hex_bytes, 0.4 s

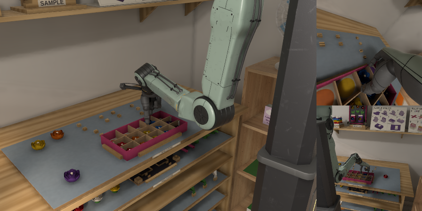R -42 582 1188, 0 100 0, 19 0 98, 47, tips 16 9 149, 21 98 150, 8 52 82, -13 49 73. Base. Camera 1506, 0 41 91, 100 0 0

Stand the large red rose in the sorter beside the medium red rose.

6E69FA72D800800800A937FF83A8008017CD7FD8017FE7ED80180C7ED800800800
